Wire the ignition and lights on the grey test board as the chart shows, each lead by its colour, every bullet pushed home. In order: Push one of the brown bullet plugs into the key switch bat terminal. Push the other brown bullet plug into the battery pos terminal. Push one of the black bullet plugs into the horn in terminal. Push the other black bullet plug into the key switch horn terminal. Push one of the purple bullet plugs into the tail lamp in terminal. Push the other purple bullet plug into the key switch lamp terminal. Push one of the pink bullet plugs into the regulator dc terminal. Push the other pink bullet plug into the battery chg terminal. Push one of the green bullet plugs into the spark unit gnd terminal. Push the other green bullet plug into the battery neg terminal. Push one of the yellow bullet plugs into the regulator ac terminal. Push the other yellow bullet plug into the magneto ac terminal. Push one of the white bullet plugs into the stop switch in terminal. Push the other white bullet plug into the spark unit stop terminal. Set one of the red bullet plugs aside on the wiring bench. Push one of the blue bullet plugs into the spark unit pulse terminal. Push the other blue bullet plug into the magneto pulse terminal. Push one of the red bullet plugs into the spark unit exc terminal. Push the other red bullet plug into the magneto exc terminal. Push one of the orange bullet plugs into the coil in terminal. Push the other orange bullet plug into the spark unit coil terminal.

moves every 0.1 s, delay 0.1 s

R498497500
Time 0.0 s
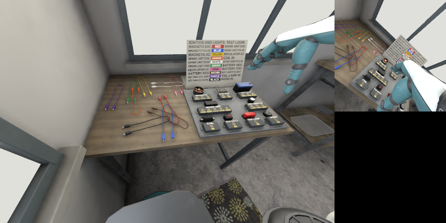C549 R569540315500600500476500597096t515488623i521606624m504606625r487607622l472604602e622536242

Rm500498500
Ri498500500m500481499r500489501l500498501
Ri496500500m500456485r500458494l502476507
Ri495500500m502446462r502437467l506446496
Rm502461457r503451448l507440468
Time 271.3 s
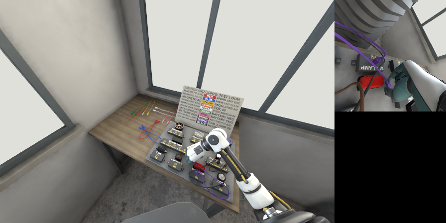C541 R534660325491598519410500455006t515532624i516562625m506543574r490541566l478539559e585626257

Rt500503500i500495500
Rt500503500i500495500
Rt500501500i500497499
Rt501507498i501493497m500500498r500500498l501501499
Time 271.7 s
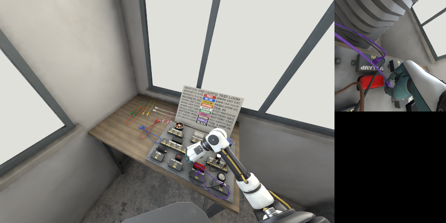C540 R534660325491598519410500455003t515534624i516559626m506543574r490541566l478539559e585626257

Rt502512496i502488495m500500497r500500497l501500497
Rt502513495i502488495m500500497r500500497l501500497
Rt502513496i502487496m500500497r500500497
Rm500500497r500500497l501500497
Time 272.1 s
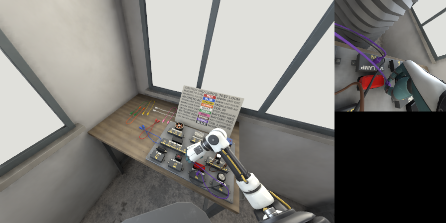C541 R535660326491598519410500455000t515535624i516557625m506544571r490541563l479539557e585626257

Rm500500497r500500497
Ri502487495m500500497r500500497l500500498
Rm500500497r500501497l500500498
R499499500t503520492i504481491m500500497l500501498
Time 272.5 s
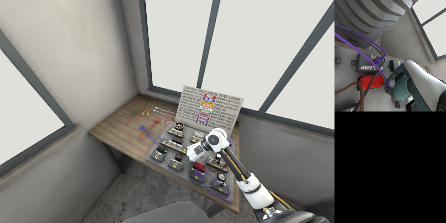C541 R534660325491598519410500455001t515535624i516557625m506544567r490540559l479539554e585626257

R499498500t503525490i504477489m500500497r500501498
R499493499i503476488m500500497l500501499
R499487499t506524490i500476488m500501498r499501499l500501499
R500479500500501500500t509524490r499501499
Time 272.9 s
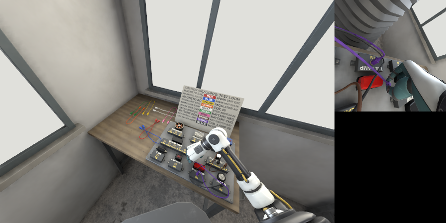C541 R534658326491598519410500455000t511537623i517556625m506544564r490542557l479540552e586626257

R500471501500503500500
R500463502499507499500
R500458505498512499500
R500457509496519499500
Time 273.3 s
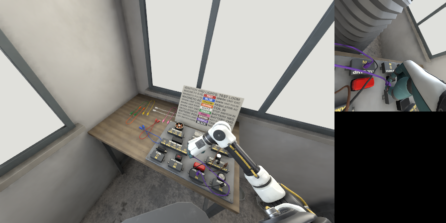C540 R535646326493598519408501461000t514536624i516556625m506545563r490542556l478541551e593619261

R501460513495526499500
R501463516493532499500
R502468519492537500500
R502472520492539501500
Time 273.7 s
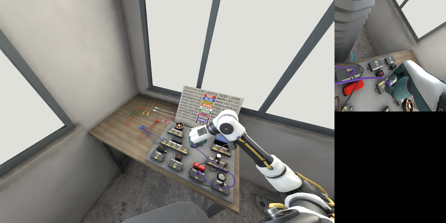C540 R536630332500599512400500496000t514536624i516556625m506545563r490542556l478541551e601608266

R503477521492540502500i505477489r500501499l500501499
R503481520493540502500
R503484520493540503500
R503487517494536504500
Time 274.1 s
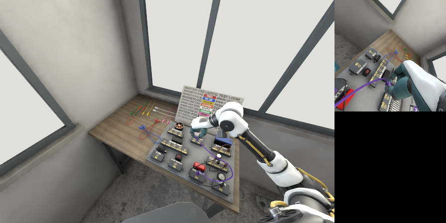C541 R538621340501600501413500548000t514536624i516556625m506545563r490543556l478542550e602606269

R503490515495531504500
R502493511497523503500
R501496507498516502500
R500498503499509501500
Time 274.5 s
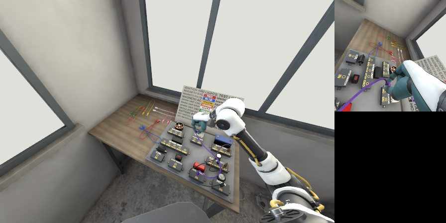C541 R539617345495600496437500578000t514536624i516556625m506545563r490543556l478542550e596611272

R500499500500504500500t507526489
R499500499
hold
hold
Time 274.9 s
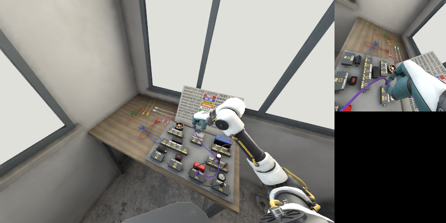C541 R539617346494600495442500581000t516535624i516556625m506545563r490543556l478542550e595612273

hold
hold
hold
B501504495
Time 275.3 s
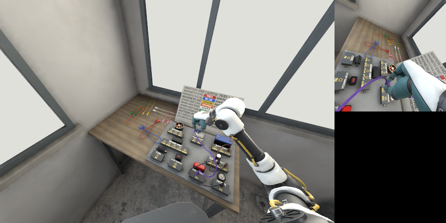C541 R539617346494600495442500581000t517535624i516556625m506545563r490543556l478542550e595612273

B503512486
B505523474
B507532463
B509540454
